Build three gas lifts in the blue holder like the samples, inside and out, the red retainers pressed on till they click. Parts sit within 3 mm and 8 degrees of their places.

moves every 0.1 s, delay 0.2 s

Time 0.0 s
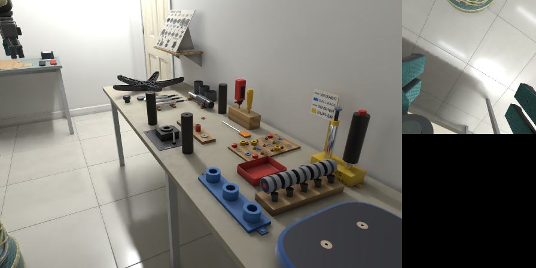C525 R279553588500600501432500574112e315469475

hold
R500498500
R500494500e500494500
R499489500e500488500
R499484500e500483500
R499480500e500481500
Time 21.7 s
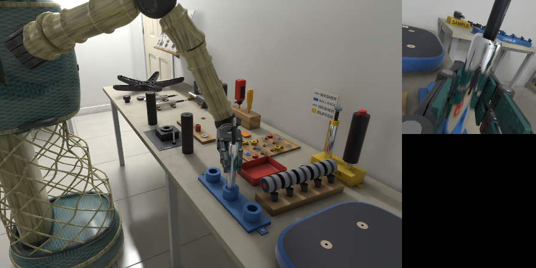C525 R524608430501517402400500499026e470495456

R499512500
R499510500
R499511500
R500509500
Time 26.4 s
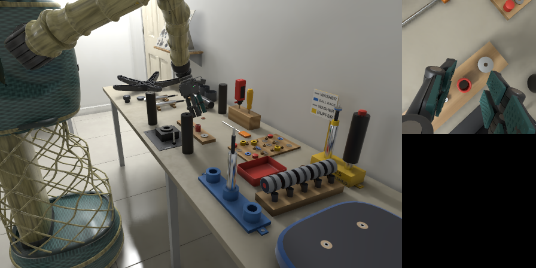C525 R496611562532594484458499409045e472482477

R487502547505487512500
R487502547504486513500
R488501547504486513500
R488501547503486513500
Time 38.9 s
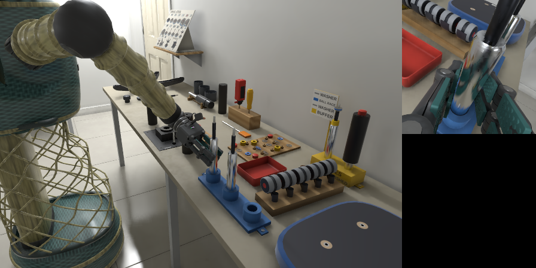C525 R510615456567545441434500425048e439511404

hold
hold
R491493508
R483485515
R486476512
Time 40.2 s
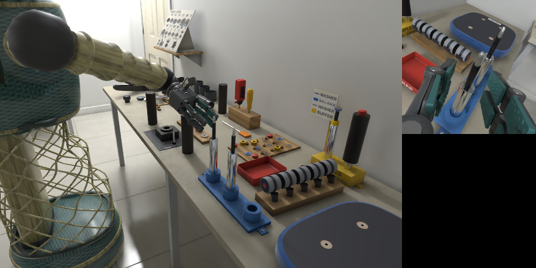C525 R504580464567548444435501424046e422515391

R487476545504493506500e519455523
R486487551505492507500e522451530
R486494553505491507500
R485501553505491508500
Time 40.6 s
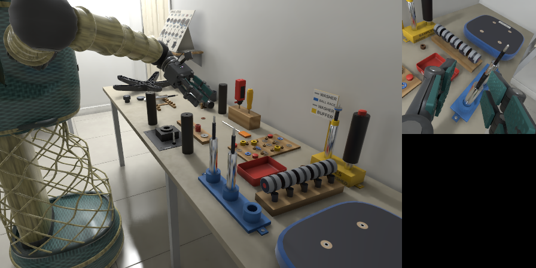C525 R499566481568556453444500417046e428498399

R485507552505491509500
R486511553505491509500
R486512554504491509500
R485513554504491509500
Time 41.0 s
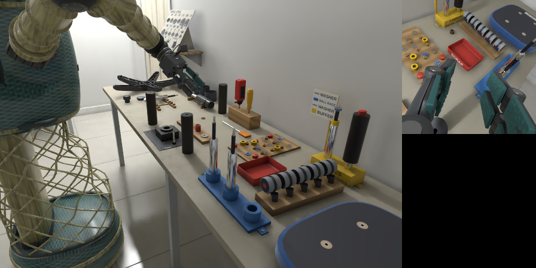C525 R493567504566567466455500411046e440484415

R485513553504491509500
R486513552504491509500
R486513552504491509500
R485513552504491509500
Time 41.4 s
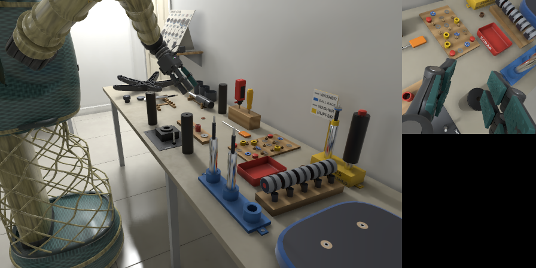C525 R486573528561576478467499405046e451476434

R485513552503491510500
R485514553503490510500e520500541
R486514553503491509500e520504540
R485514552502491509500
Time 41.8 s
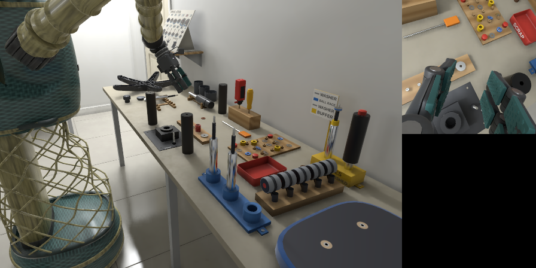C525 R480578550552585489481499402046e460474453

R485513552502491510500
R485513552501491510500
R485514552501491510500
R486514552501491509500
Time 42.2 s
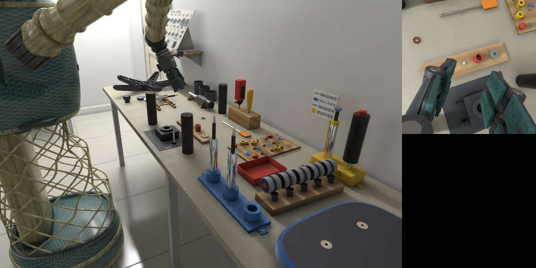C525 R473584573540592497494499400046e467475473

R486513553501491509500e513515543
R485513553501491510500e512518542
R485514552500491510500e510518543
R485514552499491509500e509519544
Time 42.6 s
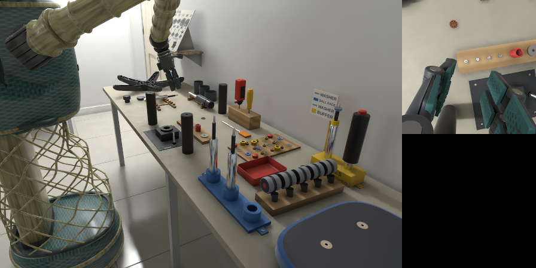C525 R467590596527596501508499400046e473480493

R485514552499491509500
R485513552499491509500
R486513552499491509500
R485513552499491509500
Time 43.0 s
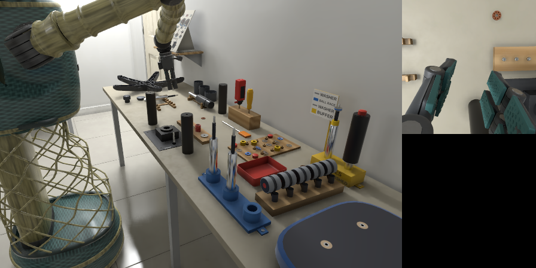C525 R460595619513599501521499402046e475488514

R485514552498491509500
R485514551498491508500
R485514551498492508500
R485513551498492507500
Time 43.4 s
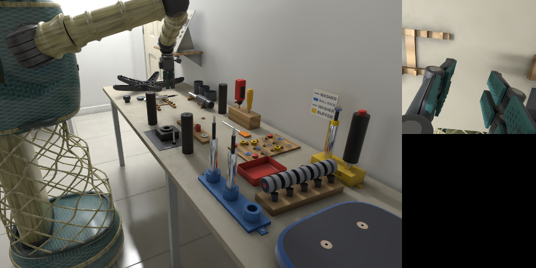C525 R453601642499600498535499406046e475499535

R486513551498493506500
R486513552498495505500
R485513551499496504500
R485515550499497502500e478530545
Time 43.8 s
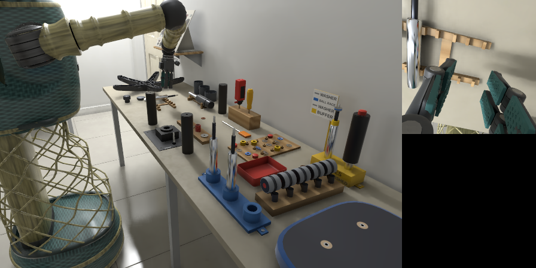C525 R447606664488599493545499411046e469512558

R487517547e477533543
R490519536e481528532
R494520523501500499500e487520519
R498513510e493510511
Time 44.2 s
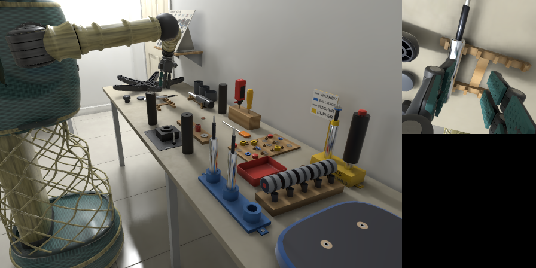C525 R441613685485598490549499413046e459525576

R500505503
hold
hold
hold
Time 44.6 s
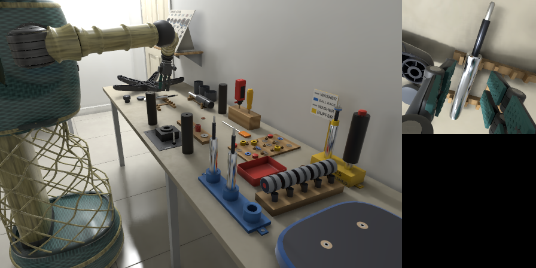C525 R440617690485598491549500413046e457527579

hold
R501501499
hold
hold
hold
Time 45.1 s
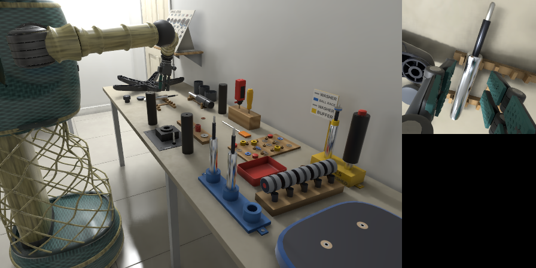C525 R440618689485599491549500413046e457527579

R492507495
R485515491
R482520489
R484521490
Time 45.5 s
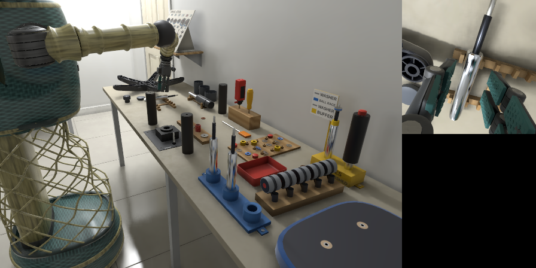C525 R437621688485599491549500413046e458528578

R488524493
R493525496
R496521498
R498513499
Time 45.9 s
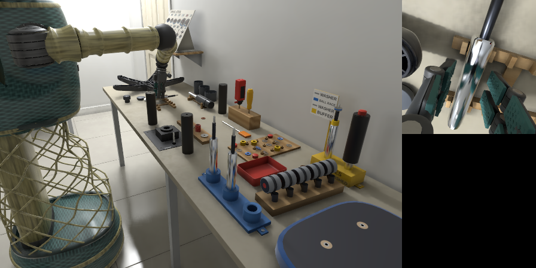C525 R431632684485599491549500413046e458533578

R499506499
hold
hold
R500499500500500501460
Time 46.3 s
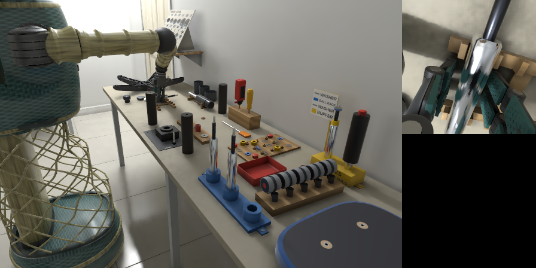C525 R431635684485599491549500413046e458535578

R500499500500500501460
R500500500500500500460
R499500500500500500473
hold
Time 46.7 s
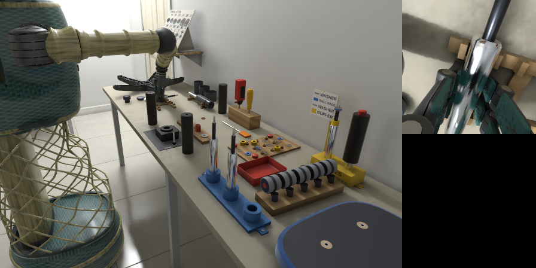C525 R431635684485598491549500413026e458535578

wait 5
R499500500
hold
hold
hold
R499492500
R499483500
R500471500
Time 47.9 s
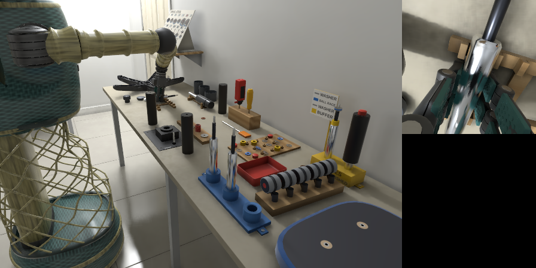C525 R430635684485598491549500413026e458535577

R501461500
R501453500
R500449501
R500447501
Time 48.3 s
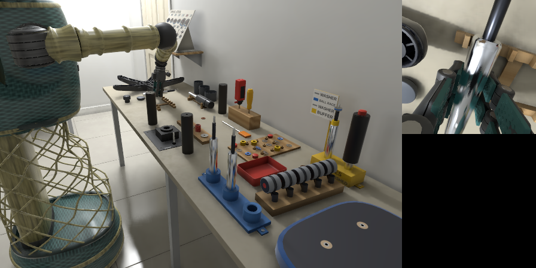C525 R430621684485598492549500413026e460525575

R500447500
R500448500
R500451500
R500460500
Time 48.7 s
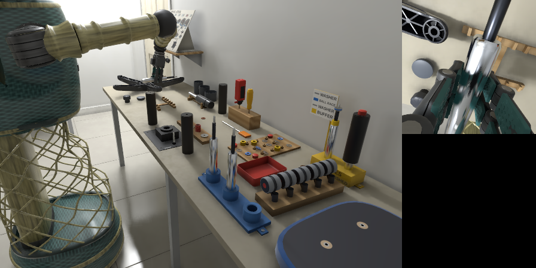C525 R430598684485599492549500413026e460512573

R500471500
R500484501
hold
hold
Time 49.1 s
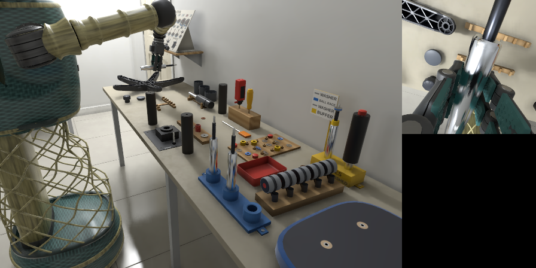C525 R430583684485598492549500413026e459505572

hold
hold
B502500492
B505500478
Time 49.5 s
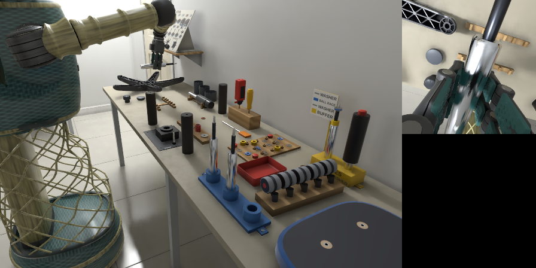C525 R430583684485598491549500413026e459505572

R502498498 B508500463
B510500450
B512499440
R500499499 B514499434
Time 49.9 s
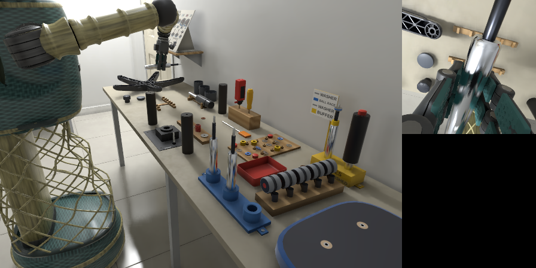C525 R444583675484598492541500409026e464505557

B515499431
B514499432
B513499437
B512499445
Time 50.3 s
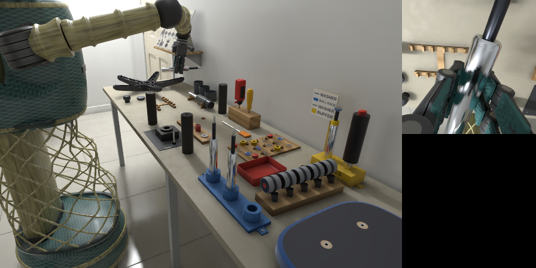C525 R474583648483598496522500402026e470505528

B509500456
B506500470
R498498502 B503500485
R498498503
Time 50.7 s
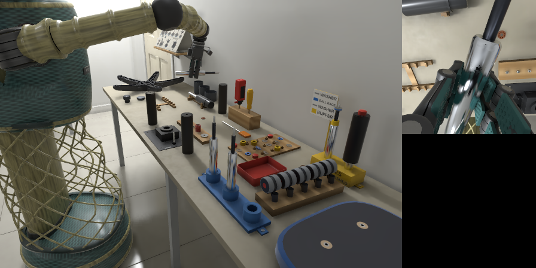C525 R493583623482598499506500400026e470506508

hold
hold
hold
hold
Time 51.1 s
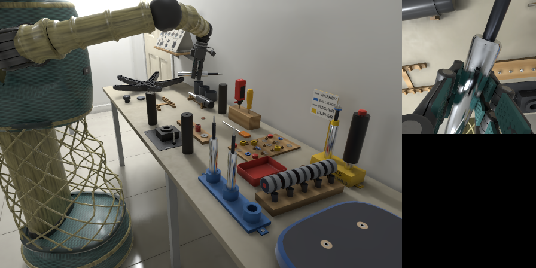C525 R494583621482598499505500400026e470505508

hold
hold
hold
R507490492
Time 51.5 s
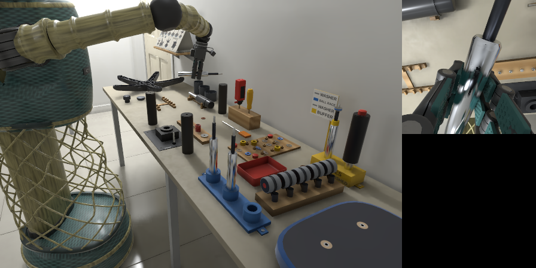C525 R494583621482598499505500400026e470505508

R516482483
R525483472
R529488463
R525492458500500499500
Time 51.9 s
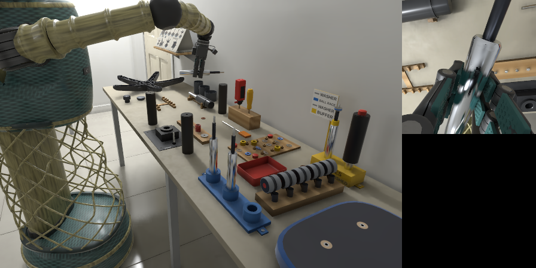C525 R498578617483598499505500400026e470503502

R518494455500501497500
R514494451500501495500
R514494449500501493500
R515494448500502491500
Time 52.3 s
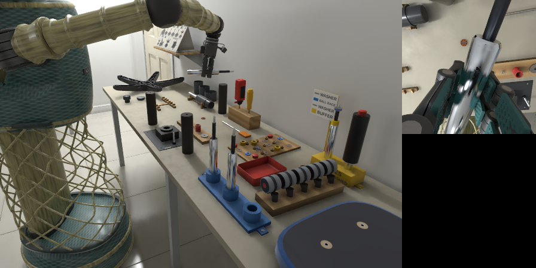C525 R509575597486599500504500400026e469500485

R516494448500503489500
R516493449500503488500e488488452
R516493449500503488500
R515495448499503488500
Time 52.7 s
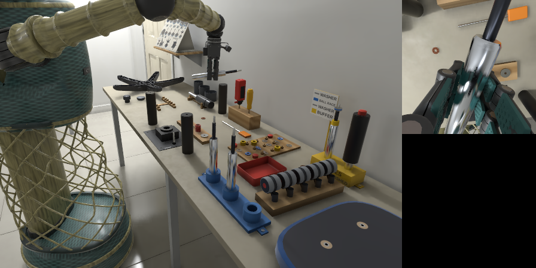C525 R516573574501600500501500400026e465494463

R515494448499502488500
R515493449499502488500
R516493449499503487500
R516494448499503488500
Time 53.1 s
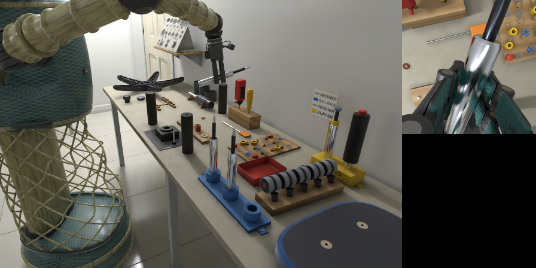C525 R523571551520598499497500400026e457488444

R515494448499503488500e479499460
R515494449499503488500
R515494448499503487500
R515493449499503487500
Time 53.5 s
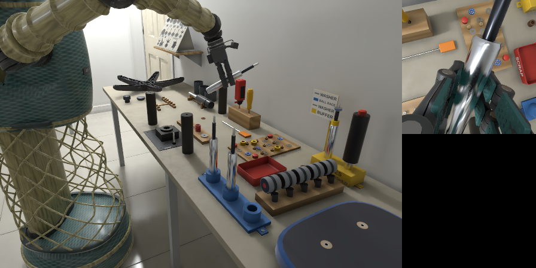C525 R530569528539592497493500400026e447487426

R515493449499503488500
R516494448498503488500
R515494448498503487500
R515493449498503487500e477512469
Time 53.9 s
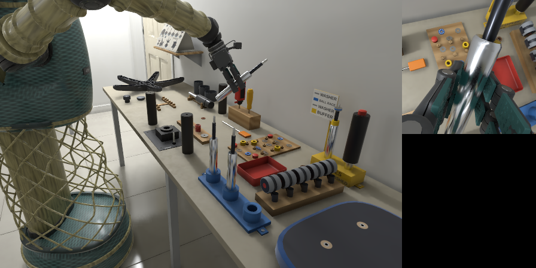C525 R537567504556583494488500401026e437488411

R515494449498503488500
R516494448498503488500
R515493450498502487500
R512494452497502488500
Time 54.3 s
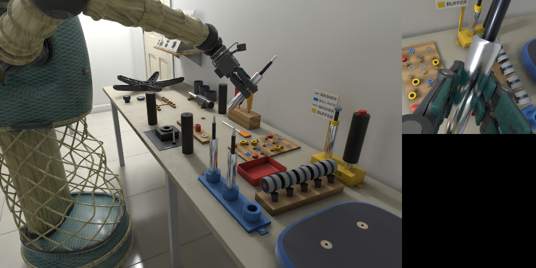C525 R544565481570571489484500401026e426493398

R507494455498503489500
R500495453498503488500
R492497450497503488500
R488499448497503488500
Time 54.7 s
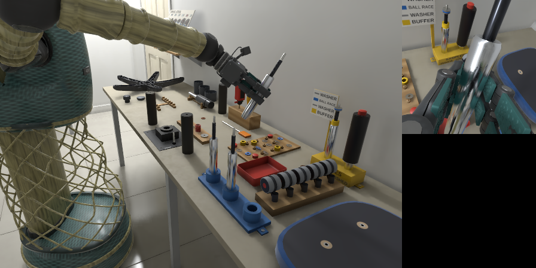C525 R549562459581556484480500402026e415500387

R487502449497503487500
R486506450497503487500
R484510451497503488500
R483516453497502489500
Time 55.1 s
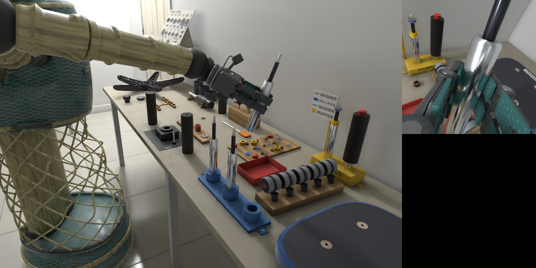C525 R544563436589539478476500403026e399510375

R484523456497502490500
R486533464497502491500
R489541473498502493500
R493548485499501496500
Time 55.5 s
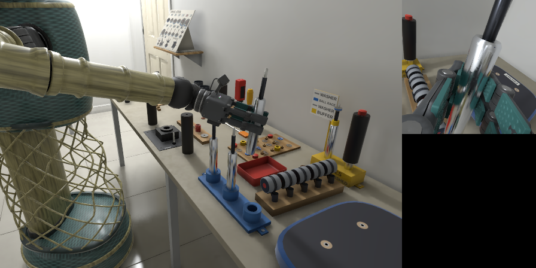C525 R537572415594523474473500404026e386522368

R496548494499501498500
R498540499
R499530502
R499515501
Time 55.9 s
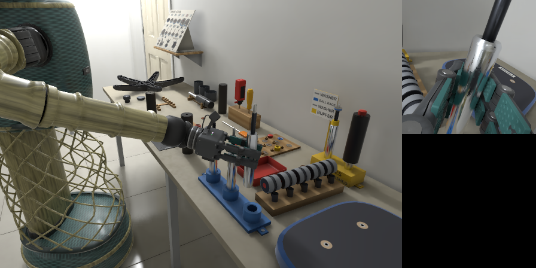C525 R534593409594517472471500404026e389530368

hold
hold
hold
hold
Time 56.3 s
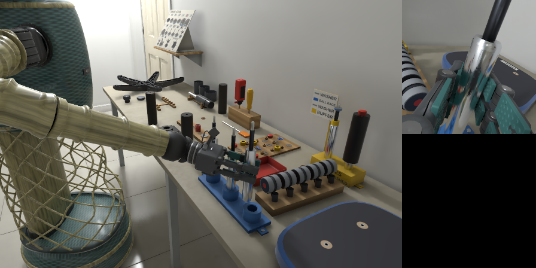C525 R534599409594517471471500404026e390531369

hold
R500498501
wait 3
R507506495
R514513490
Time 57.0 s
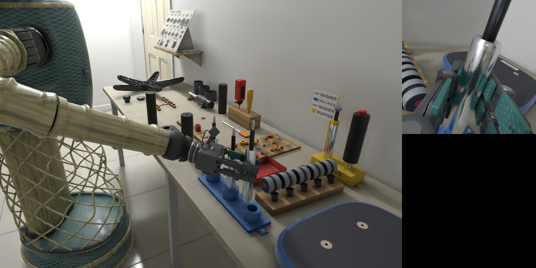C525 R534599409594517471471500404026e391531369

R511514492
R503511497
R498512501e503508502
R499514502
